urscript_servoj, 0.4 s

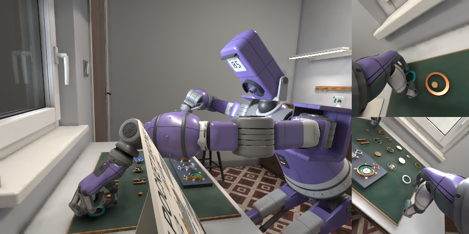R joints 150 81 -96 136 -103 73 -131, 462 -240 861, 0 0 -100, 98 18 0, 29, tips 16 17 107, 16 77 108, 6 43 74, -10 40 66. L joints 134 25 -101 56 66 -66 63, 763 212 788, 0 0 -100, -91 -42 0, 20, tips 17 -22 107, 17 -71 108, 6 -43 65, -10 -42 57. Torso joints 214. Base. Camera 675 717 1114, -21 -96 -15, -98 21 3
servoj([2.6239, 1.4054, -1.6679, 2.3800, -1.8063, 1.2671, -2.2906]) # right
rq_move(179) # right
set_thumb([0.016, 0.017, 0.107]) # right
set_index([0.016, 0.077, 0.108]) # right
set_middle([0.006, 0.043, 0.074]) # right
set_ring([-0.010, 0.040, 0.066]) # right
servoj([2.3418, 0.4448, -1.7642, 0.9832, 1.1593, -1.1508, 1.1051]) # left
rq_move(201) # left
set_thumb([0.017, -0.022, 0.107]) # left
set_index([0.017, -0.071, 0.108]) # left
set_middle([0.006, -0.043, 0.065]) # left
set_ring([-0.010, -0.042, 0.057]) # left
set_torso([0.214])
set_base([0.000, 0.000, 0.0000])

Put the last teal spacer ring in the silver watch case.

servoj([2.6267, 1.4055, -1.6657, 2.3799, -1.8030, 1.2695, -2.2914]) # right
set_middle([0.006, 0.044, 0.074]) # right
servoj([2.4419, 0.5583, -1.7696, 1.3307, 1.1538, -1.2463, 1.2035]) # left
rq_move(240) # left
set_thumb([0.017, -0.027, 0.104]) # left
set_index([0.018, -0.063, 0.105]) # left
set_middle([0.006, -0.044, 0.064]) # left
set_ring([-0.010, -0.043, 0.056]) # left
